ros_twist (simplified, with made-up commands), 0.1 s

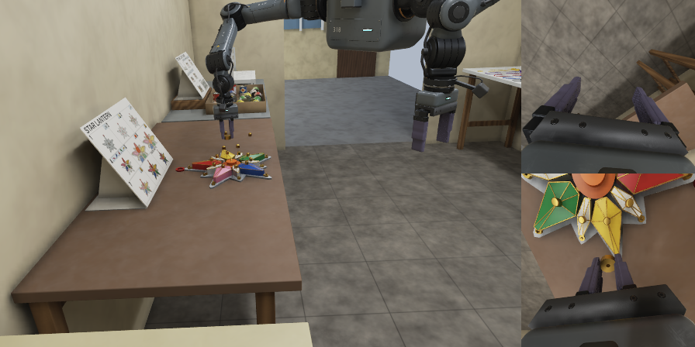R 397 -360 93, 0 0 -100, 90 -44 0, 25. L 300 450 244, 0 0 -100, 100 0 0, 94. Base. Camera 1136 923 545, -53 -75 -39, -81 58 -4

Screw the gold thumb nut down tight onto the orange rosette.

right_twist: {linear: {x: 0.113, y: 0.238, z: -0.004}, angular: {x: -0.01, y: 0.00, z: 1.54}}
right_gripper: {position: 0.000}
left_twist: {linear: {x: 0.000, y: 0.000, z: 0.000}, angular: {x: 0.00, y: 0.00, z: 0.00}}
left_gripper: {position: 0.094}
cmd_vel: {linear: {x: 0.000, y: 0.000}, angular: {z: 0.00}}
